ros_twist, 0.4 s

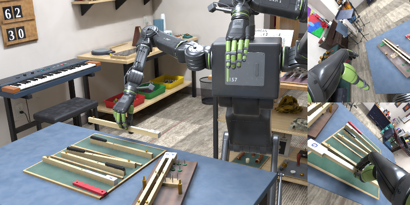R 243 -497 903, 0 -1 -100, 96 -27 0, 7, tips 15 34 125, 21 56 126, 4 56 125, -10 41 66, -21 39 60. L 426 -4 1251, 0 0 -100, -100 0 0, 96, tips 15 12 123, 21 -106 124, 4 -106 125, -13 -107 122, -28 -104 102. Base. Camera 1752 185 1556, -89 -32 -32, -32 94 -5

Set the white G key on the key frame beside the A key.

right_twist: {linear: {x: 0.035, y: 0.035, z: 0.010}, angular: {x: 0.00, y: 0.00, z: 0.06}}
right_gripper: {position: 0.000}
right_thumb: {thumb_x: 0.000, thumb_y: 0.000, thumb_z: 0.000}
right_index: {index_x: 0.000, index_y: 0.000, index_z: 0.000}
right_middle: {middle_x: 0.000, middle_y: 0.000, middle_z: 0.000}
right_ring: {ring_x: 0.000, ring_y: 0.000, ring_z: 0.000}
right_little: {little_x: 0.000, little_y: 0.000, little_z: 0.000}
left_twist: {linear: {x: -0.001, y: 0.000, z: 0.000}, angular: {x: 0.00, y: 0.00, z: 0.00}}
left_gripper: {position: 0.096}
left_thumb: {thumb_x: 0.000, thumb_y: 0.000, thumb_z: 0.000}
left_index: {index_x: 0.000, index_y: 0.000, index_z: 0.000}
left_middle: {middle_x: 0.000, middle_y: 0.000, middle_z: 0.000}
left_ring: {ring_x: 0.000, ring_y: 0.000, ring_z: 0.000}
left_little: {little_x: 0.000, little_y: 0.000, little_z: 0.000}
cmd_vel: {linear: {x: 0.000, y: 0.000}, angular: {z: 0.000}}
